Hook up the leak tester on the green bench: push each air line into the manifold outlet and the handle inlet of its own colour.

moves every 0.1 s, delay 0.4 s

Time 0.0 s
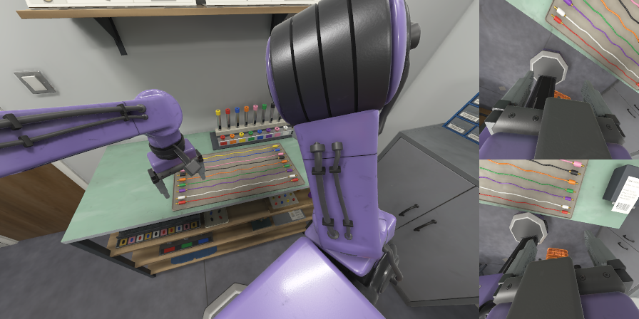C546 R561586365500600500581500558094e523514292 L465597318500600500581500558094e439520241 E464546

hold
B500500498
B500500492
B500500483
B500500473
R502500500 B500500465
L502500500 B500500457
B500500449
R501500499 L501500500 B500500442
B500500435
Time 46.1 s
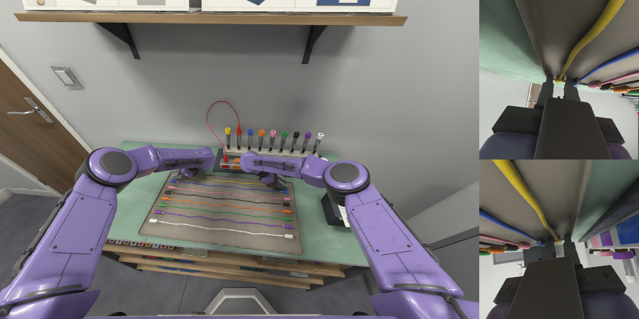C546 R556655358576564492511499599020e569584310 L426655373424564510487500401023e431572309 E500546

hold
hold
hold
hold
R498493500 L503490500
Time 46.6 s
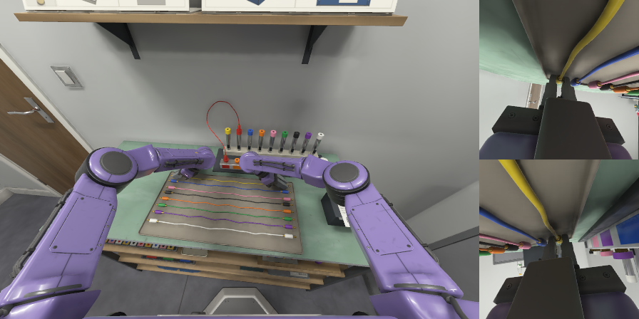C546 R556655358577564492511499599013e568584310 L426655373424564510487500401013e431572309 E500546

R496483500500501501500 L506479500
R492471501502502503500 L510465499502497497500
R490464500504503506500 L512457497505494493500e490471493
R489464500507506510500 L512457497508491488500
R489468501509508513500e519478497 L512462498509489485500
R489473501510510516500 L511467499510487483500
R489475502511510517500 L512469500510487483500
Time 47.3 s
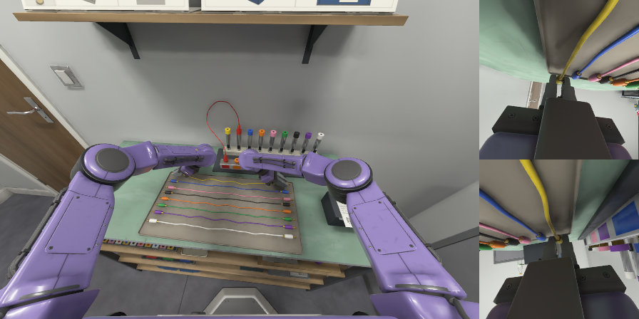C546 R555651358576565492512499599013e568580309 L428649372425565510487500401013e431568308 E500546

R490475502512510517500 L513469500511487483500
R489474502512510517500 L515470501511487483500
R489474502512510516500 L516470503511486482500
R487475504512510517500 L518472506511487482500
R486476505512510517500e520492492 L521473510511487482500e491491493
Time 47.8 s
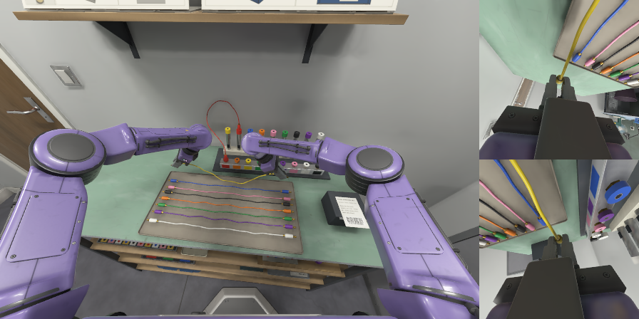C546 R550637358561579493523490597013e576570308 L433633372438578508505514401013e424556304 E500546

R484477507512510517500 L523476512511487483500e494494495
R483477508512510517500 L525478514511487483500
R481478510511510517500 L526480515511487483500
R479480512512510517500 L527482517511487482500
R477482513512510517500 L529484519511487482500
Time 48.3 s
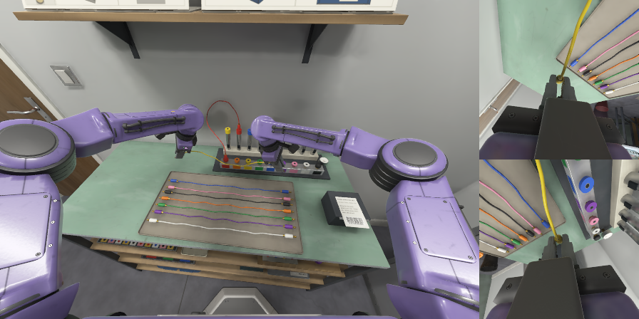C546 R544625360538593503543480588013e588563304 L441620374460591513531526409013e419548299 E500546

R476484514512510517500 L529486521511487482500
R476486516512510517500e506505499 L529488521511487483500
R475488517512510517500 L529489521511487483500
R474491518512510517500 L529489521511487483500e503504503
R474493519512510517500 L529488522511487483500
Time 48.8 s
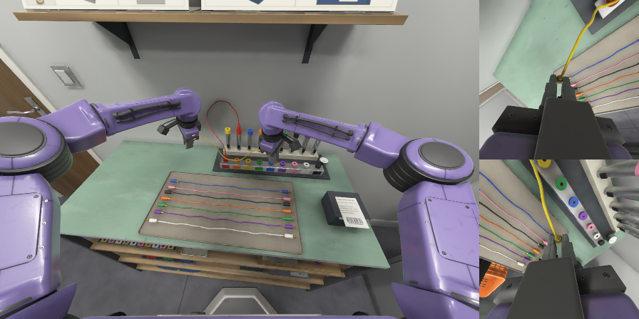C546 R537618364518597514559478578013e591561303 L451612380478595520552529420013e419547299 E500546

R474496519512510517500 L529487522512487482500
R475501519512509517500 L529487522512487482500
R477505520513509517500 L529487522512487482500
R480511519513510517500e506519501 L529487522511488483500
R483516518513510517500 L529487523511488483500
